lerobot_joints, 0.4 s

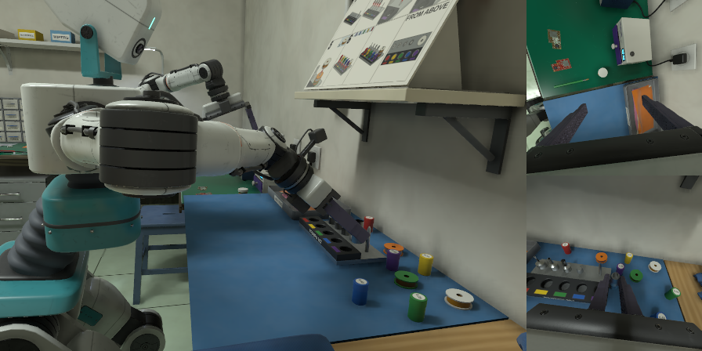R joints 113 77 -117 129 -136 62 74, 533 -351 77, 76 -11 -65, -15 -99 0, 22. L joints 121 56 -96 116 97 -87 -37, 465 222 169, 37 -5 -93, 92 -13 37, 128. Torso joints 208. Base. Camera 111 -880 326, 37 91 -21, 93 -37 4
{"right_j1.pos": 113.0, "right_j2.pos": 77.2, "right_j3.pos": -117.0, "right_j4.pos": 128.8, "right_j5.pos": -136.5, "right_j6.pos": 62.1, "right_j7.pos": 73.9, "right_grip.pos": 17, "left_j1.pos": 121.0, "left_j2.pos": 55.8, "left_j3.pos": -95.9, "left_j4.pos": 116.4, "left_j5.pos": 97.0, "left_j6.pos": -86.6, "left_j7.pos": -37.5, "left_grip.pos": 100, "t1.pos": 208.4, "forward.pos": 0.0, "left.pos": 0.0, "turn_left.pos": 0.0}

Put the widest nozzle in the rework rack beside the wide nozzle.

{"right_j1.pos": 111.9, "right_j2.pos": 61.8, "right_j3.pos": -116.0, "right_j4.pos": 126.8, "right_j5.pos": -136.6, "right_j6.pos": 67.8, "right_j7.pos": 86.2, "right_grip.pos": 13, "left_j1.pos": 121.1, "left_j2.pos": 55.7, "left_j3.pos": -95.8, "left_j4.pos": 116.3, "left_j5.pos": 97.1, "left_j6.pos": -86.7, "left_j7.pos": -37.6, "left_grip.pos": 100, "t1.pos": 207.1, "forward.pos": 0.0, "left.pos": 0.0, "turn_left.pos": 0.0}
